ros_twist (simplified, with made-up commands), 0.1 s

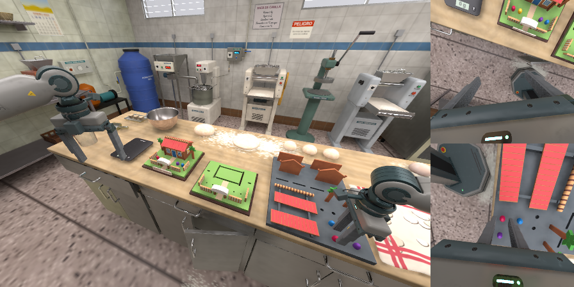R 326 -452 58, -1 0 -100, 89 -45 -1, 35. L 575 365 252, 0 0 -100, 0 -100 0, 128. Base. Camera 142 -8 594, 81 -7 -58, -9 -100 0

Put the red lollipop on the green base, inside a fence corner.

right_twist: {linear: {x: 0.001, y: -0.001, z: -0.061}, angular: {x: 0.00, y: 0.00, z: 0.00}}
right_gripper: {position: 0.035}
left_twist: {linear: {x: 0.000, y: 0.000, z: 0.000}, angular: {x: 0.00, y: 0.00, z: 0.00}}
left_gripper: {position: 0.128}
cmd_vel: {linear: {x: 0.000, y: 0.000}, angular: {z: 0.00}}
